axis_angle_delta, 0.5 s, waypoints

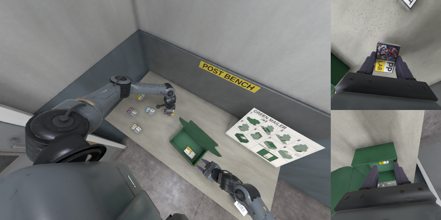R 355 -138 128, -3 50 -87, -100 -5 0, 44. L 463 301 70, 1 -1 -100, 65 76 0, 54. Base. Camera 199 45 942, 26 30 -92, 76 -65 0

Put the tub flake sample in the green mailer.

right position: 0.0 0.0 0.0
left position: -6.9 -6.6 4.9; rotation: -0.19 -0.09 -0.98 19.0; gripper: 5.1
base: 0.0 0.0 0.0
